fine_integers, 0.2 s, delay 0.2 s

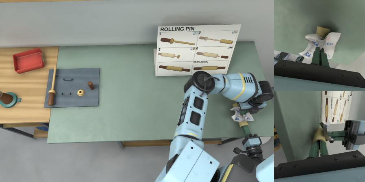R 457 76 41, 71 68 -19, 0 27 96, 7. L 498 114 64, -14 -14 -98, 69 -73 1, 3. Base. Camera -76 362 1097, 29 23 -93, 63 -78 0
45666,7620,4145,6148,19438,14806,700,49815,11407,6407,28325,11241,-2737,337,0,0,0

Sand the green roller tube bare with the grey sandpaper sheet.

45486,7684,4179,5069,19441,14163,2200,51795,13667,5331,28347,11266,-2755,620,-3,8,1
